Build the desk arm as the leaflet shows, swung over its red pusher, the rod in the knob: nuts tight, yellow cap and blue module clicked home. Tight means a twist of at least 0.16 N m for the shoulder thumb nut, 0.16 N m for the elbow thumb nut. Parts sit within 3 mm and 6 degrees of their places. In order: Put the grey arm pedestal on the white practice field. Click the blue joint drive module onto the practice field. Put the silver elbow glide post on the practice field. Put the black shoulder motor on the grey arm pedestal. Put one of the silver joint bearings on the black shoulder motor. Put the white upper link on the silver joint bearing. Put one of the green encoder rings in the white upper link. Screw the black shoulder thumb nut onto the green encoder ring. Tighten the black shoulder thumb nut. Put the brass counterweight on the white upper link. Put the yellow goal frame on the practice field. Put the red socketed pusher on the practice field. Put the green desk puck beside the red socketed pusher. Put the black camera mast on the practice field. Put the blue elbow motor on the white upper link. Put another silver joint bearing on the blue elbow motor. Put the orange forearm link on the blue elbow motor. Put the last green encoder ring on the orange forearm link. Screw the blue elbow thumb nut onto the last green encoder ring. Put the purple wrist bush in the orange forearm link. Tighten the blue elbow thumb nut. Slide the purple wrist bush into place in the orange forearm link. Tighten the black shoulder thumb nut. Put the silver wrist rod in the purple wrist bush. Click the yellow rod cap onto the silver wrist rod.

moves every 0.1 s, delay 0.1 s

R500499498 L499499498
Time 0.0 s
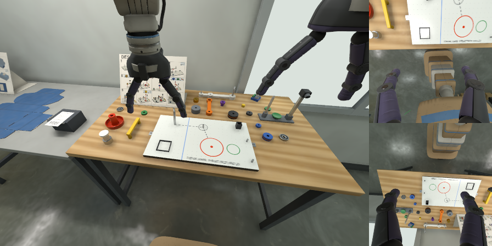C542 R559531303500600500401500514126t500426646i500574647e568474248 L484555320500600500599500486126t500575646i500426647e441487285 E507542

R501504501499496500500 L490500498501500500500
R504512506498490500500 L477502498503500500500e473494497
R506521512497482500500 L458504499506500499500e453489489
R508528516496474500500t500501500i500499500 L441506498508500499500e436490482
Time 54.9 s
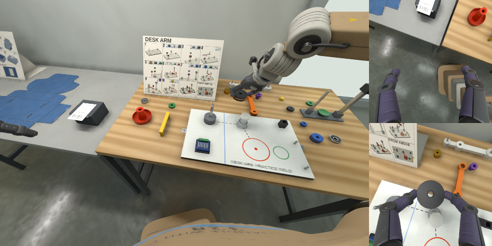C549 R558588364496585553600499508050t500467646i500533647e605516302 L397560289494596529598500520126t500575646i500426647e375493222 E487549

R445491489499495501500
R458493491500496501500
R474495494
R489497497
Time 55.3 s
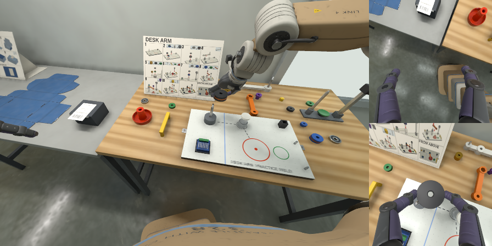C549 R540585362493585552599500514050t500467646i500533647e594513306 L397560289494596529598500520126t500575646i500426647e375493222 E487549

hold
hold
hold
hold
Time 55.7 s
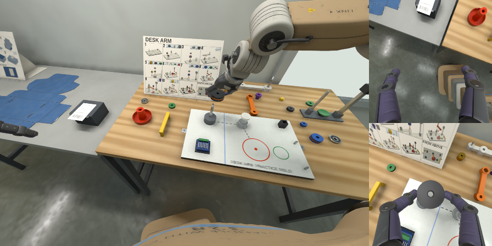C549 R538585361492585552599500514050t500467646i500533647e592513307 L397560289494596529598500520126t500575646i500426647e375493222 E487549

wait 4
R502498499
hold
hold
hold
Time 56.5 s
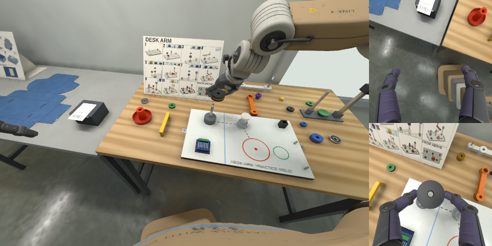C549 R539585361492585552599500514050t500467646i500533647e592513307 L397560289494596529598500520126t500575646i500426647e375493222 E487549

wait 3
R496499492
R491500486
R489502484
R489505484e487495501
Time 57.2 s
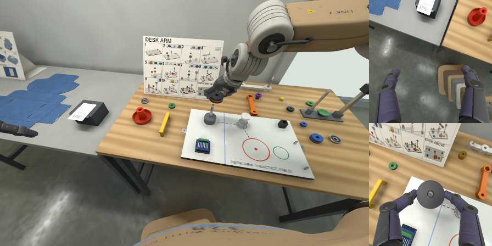C549 R536586358492585552599500514050t500467646i500533647e591512307 L397560289494596529598500520126t500575646i500426647e375493222 E487549

R493508489e489496501
R497509495
R500509498
R502510499
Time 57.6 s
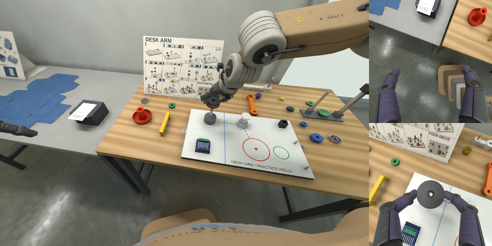C549 R533590355493585552599500514050t500467646i500533647e587512308 L397560289494596529598500520126t500575646i500426647e375493222 E487549

R502512499
R501516499
R501522498
R500525499
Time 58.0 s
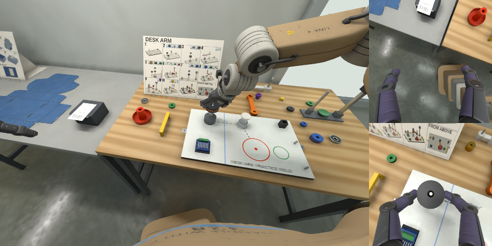C549 R534596355493585552599500514050t500467646i500533647e587515309 L397560289494596529598500520126t500575646i500426647e375493222 E487549

R500525499
R500521499
R501514499
R501508498
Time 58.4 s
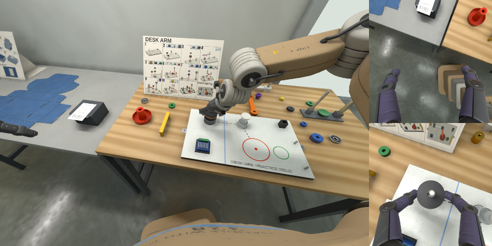C549 R534607355493585552599500514050t500467646i500534647e586522312 L397560289494596529598500520126t500575646i500426647e375493222 E487549

hold
hold
R501500499
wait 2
Rt500509498i500486497
Rt500501500i500499500
Rt500498500i500502500
Rt500496500i500504500
R501500499t500489500i500510500
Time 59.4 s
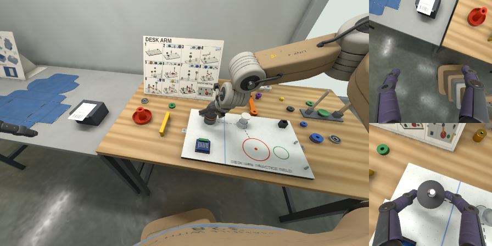C549 R534608355492585552599500514054t500465646i500536647e586523312 L397560289494596529598500520126t500575646i500426647e375493222 E487549

Rt500488500i500511500
Rt500492500i500507500
Rt500498500
R501491499 L496503499500499500500
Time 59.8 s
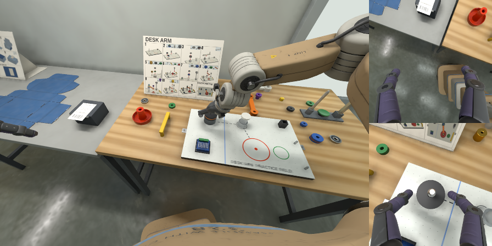C549 R534608355492585552599500514075t500454646i500545647e586523312 L397560289494596529598500520126t500575646i500426647e375493222 E487549

R501478499 L487512500498498500500
R505461496498500499500 L475524502496495499500
R512447491495500499500 L463536503495491498500
R522441484493500499500e521457478 L456542504493489498500t500488500i500512500
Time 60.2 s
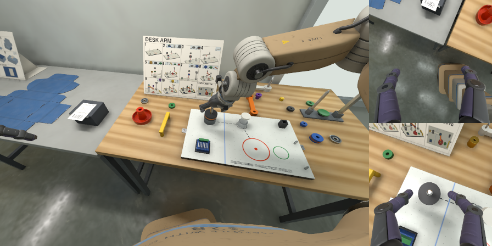C549 R535597354493586551599500514074t500454646i500545647e587518310 L390567290494597525597499525126t500575646i500426647e373497223 E487549

R533443477492500498500e528452469 L453545504492487498500
R541450472491500498500e531460465 L453545504492486498500t500489500i500511500
R545455469490501498500e534468461 L452545504492486497500t500493499i500510499e496523527
R548459466490501498500e535477460 L452545505492487497500t500494500i500511500e497529531
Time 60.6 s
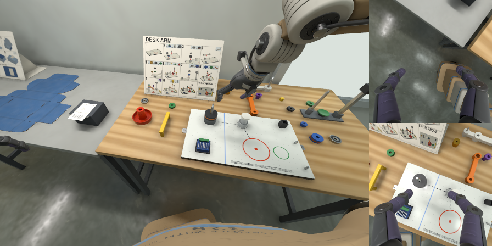C549 R549575344494591541599500514074t500454646i500545647e599501298 L370587292495599511590499543107t500562646i500439647e370505230 E487549

R549464465491500498500e534483459 L453544504493488497500t500494500i500511500e500531533
R545471468492500498500e529490464 L459539503495490498500t500494500i500512500e503530532
R536479474494500499500e521497474 L468530503497493499500t500493500i500512500
R524487482496501499500 L479520502499496500500t500493500i500512500
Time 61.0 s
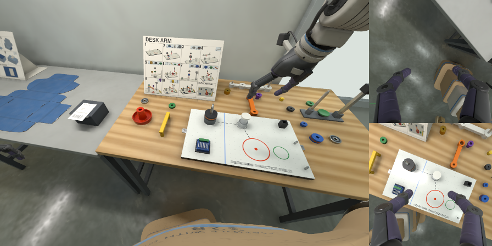C549 R568561329495595531599500514074t500454646i500545647e617494278 L350606294500600500582500558083t500553646i500454647e370520246 E487549

R512494491 Lt500492500i500511500
Lt500492500i500505500
L501498500t500492500i500504500
Lt500492500i500502500
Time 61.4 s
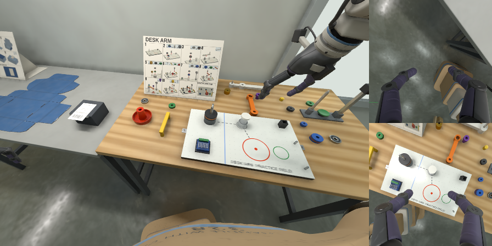C549 R571560327496595530599500514074t500454646i500545647e618494276 L348608295500600500581500559065t500545646i500463647e371521248 E487549

Lt500501500i500501500
Lt500491499i500516497 B500500498
Lt500498500i500503500 B501500491
Lt500486498i500516497 B502500480
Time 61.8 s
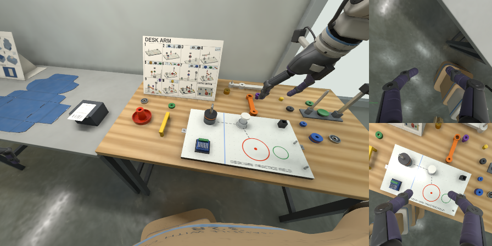C549 R571560327496596529599500514074t500454646i500545647e618494277 L348608295500600500581500559051t500538646i500470646e371521247 E487549

Lt500499500i500493501 B504501468
B505501457
B506500447
B507500439
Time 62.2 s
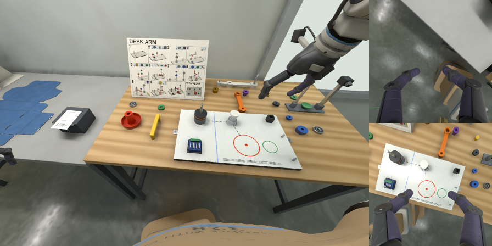C549 R571560327496596529599500514074t500454646i500545647e617494278 L348609295500600500581500559050t500534646i500468646e370521245 E487549

B508500431
L501498499 B508500425
B509500422
B509500418
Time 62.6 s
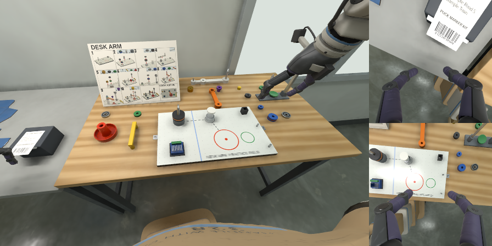C549 R571560327496596529599500514074t500454646i500545647e617494279 L348608295500600500581500559053t500535646i500465646e370521243 E487549

B509499418
B509499420
B509500424
B508500428
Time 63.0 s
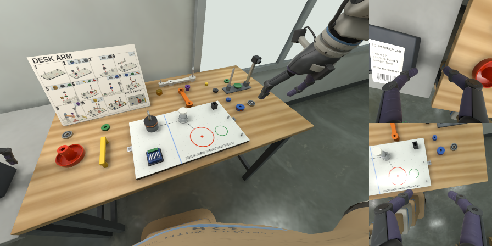C549 R571560327496596529599500514074t500454646i500545647e616494279 L348608295500600500581500559053t500535646i500465646e370521243 E487549

B507500435
B506500443
B505500452
B504500462
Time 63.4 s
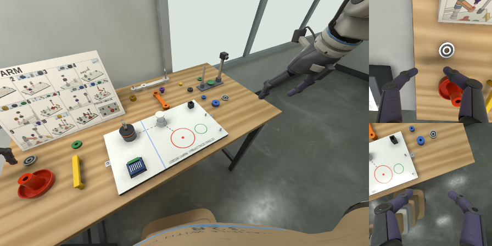C549 R571560327496596529599500514074t500454646i500545647e617494278 L348608295500600500581500559053t500535646i500465646e370521245 E487549

B503500472
B502500484
hold
hold
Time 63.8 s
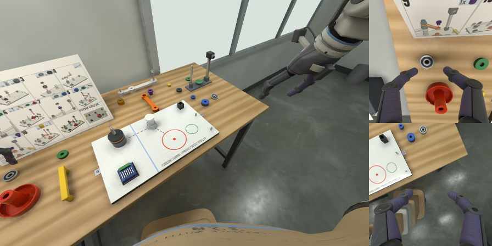C549 R571560327496596529599500514074t500454646i500545647e618494276 L348608295500600500581500559053t500535646i500465646e371521247 E487549

hold
hold
hold
L497510496500499500500
L494521494500498500500e497518502
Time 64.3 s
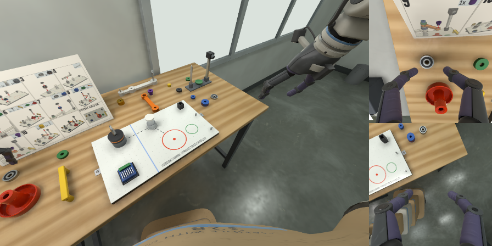C549 R571560327496596529599500514074t500454646i500545647e618494276 L348608295500600500581500559053t500535646i500465646e371521248 E487549

L494526494500498500500
L496523496
L499517498
L501510499e499511502
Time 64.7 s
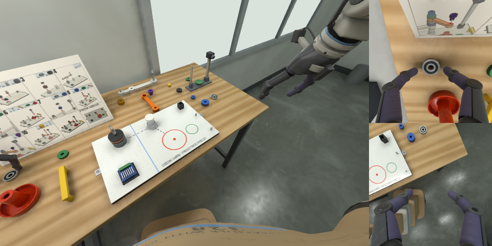C549 R571560327496596529599500514074t500454646i500545647e618494276 L345619293500600500580500560053t500535646i500465646e370528248 E487549

L502504499
hold
L501501498
hold
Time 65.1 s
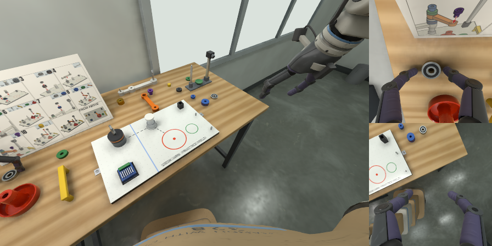C549 R571559327496596529599500514074t500454646i500545647e618494276 L345620293499600500580500560054t500535646i500465646e369530248 E487549

Lt500501501
Li500500501
hold
Lt500502500
Lt500502500
L501500498
L501498498t500496500i500505500
hold
Lt500495500i500505500
Lt500495500i500505500
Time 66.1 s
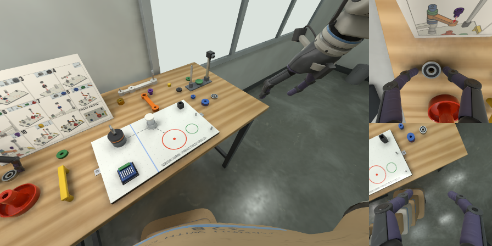C549 R571559327496596529599500514074t500454646i500545647e618494276 L345620293500600500580500560049t500533646i500467647e369530248 E487549

Lt500495500i500505500
Lt500495500i500505500
Lt500495500i500505500
L501496499t500498499i500502499
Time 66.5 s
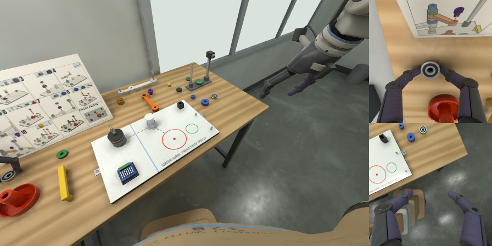C549 R571559327496596529599500514074t500454646i500545647e618494276 L345620293500600500580500560039t500528646i500472647e369530248 E487549

L502487499t500495498i500507498
L505475501t500492497i500513496
L517464505500502500500t500491498i500514497
L531460509500504500500
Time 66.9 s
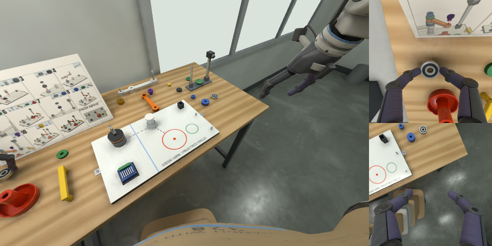C549 R571559327496596529599500514074t500454646i500545647e618494276 L348611294500600500580500560037t500527646i500473646e369525246 E487549

L544462513500505500500i500513497
L552468516500506500500e510478509
L556474518499506499500e515477515
L558477519499506499500e519478519
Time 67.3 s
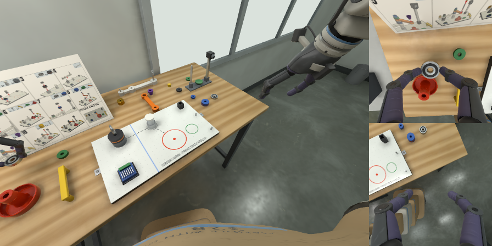C549 R571560327496596529599500514074t500454646i500545647e618494276 L368599301499600501585500553037t500527646i500473646e372516248 E487549

L560480519500507499500e522481522
L559483518500507499500e525481523
L561485519500507499500e529483526
L559487519500507500500e531488527
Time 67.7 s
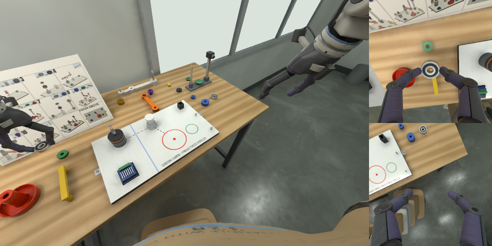C549 R571560327496596529599500514074t500454646i500545647e618494276 L390592307500600500589500545037t500527646i500473646e379510254 E487549

L559489519500507499500e533492528
L558490518500506499500
L558491518500506499500
L556492518500505499500e544491523
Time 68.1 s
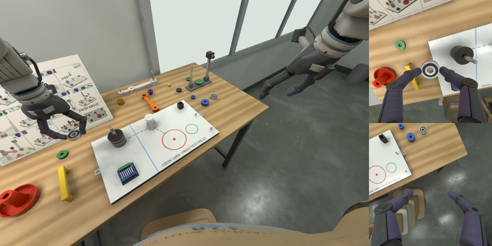C549 R571560327496596529599500514074t500454646i500545647e618494276 L414588316500600500593500537037t500527646i500473646e393505265 E487549

L545493514500504499500
L532495509
L516497504501501500500
hold
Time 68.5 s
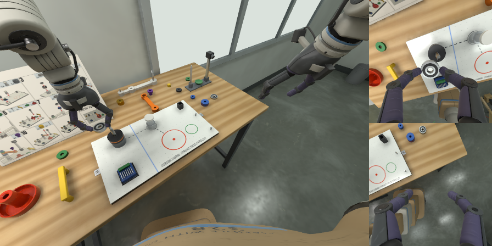C549 R571560327496596529599500514074t500454646i500545647e617494276 L432587321500600500595500532037t500527646i500473646e408503272 E487549

hold
hold
hold
hold
hold
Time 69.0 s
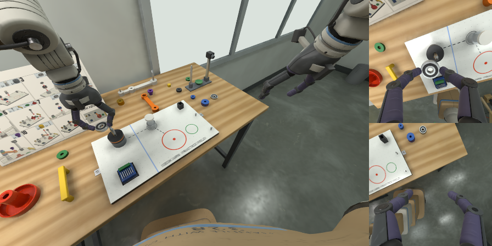C549 R571560327496596529599500514074t500454646i500545647e618494276 L432586321500600500595500532037t500527646i500473646e409503273 E487549

hold
hold
hold
L498499498
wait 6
L503500505
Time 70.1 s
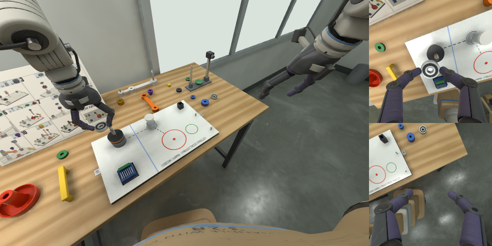C549 R571560327496596529599500514074t500454646i500545647e618494276 L432586321500600500595500532037t500527646i500473646e409503272 E487549

L506501511
L507505512
L505509508
L502510503
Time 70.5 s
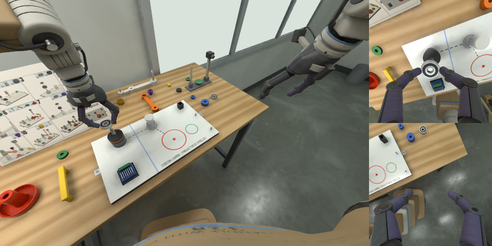C549 R571560327496596529599500514074t500454646i500545647e617494276 L434588326500600500595500532037t500527646i500473646e413504275 E487549

L500509500
L499508499
L499509498
L499515498
